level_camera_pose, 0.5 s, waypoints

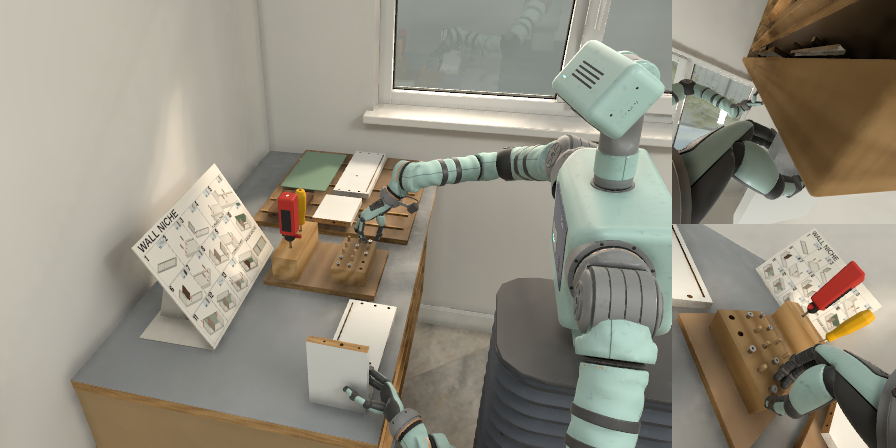R 80 831 1274, -1 100 0, -100 -1 -9, 19, tips 13 23 105, 20 55 105, 5 55 105. L 16 843 770, -92 -29 27, -28 -1 -96, 29, tips 13 -19 104, 20 -60 105, 6 -61 105. Base. Camera 912, -1 52 85, 100 2 0
R520708568499600500400499491019t500500500i500500500m500500500 L504711443408471527472499404029t500500500i500500500m500500500 B500500500

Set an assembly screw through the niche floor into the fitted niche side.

R520709568500600500400500491021m500503501 L504711443408471527472499404015t500496500i500509500m500508500
